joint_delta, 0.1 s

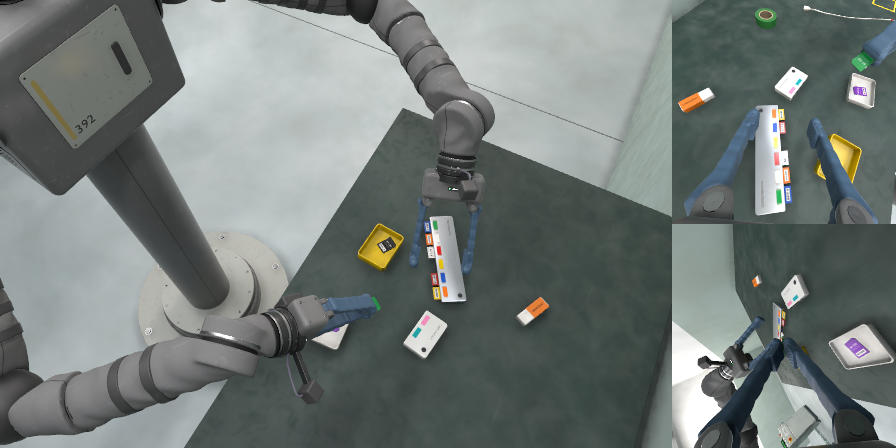R joints 49 33 -51 100 -125 62 59, 611 -2 113, 36 75 -56, -28 -48 -83, 1. L joints 65 45 -69 82 -100 62 -56, 668 162 66, 31 -61 -73, -90 -43 -3, 76. Camera 740 -242 897, -29 38 -88, 82 57 -2

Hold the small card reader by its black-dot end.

R492525506547408508603499 L557387460371517585352488
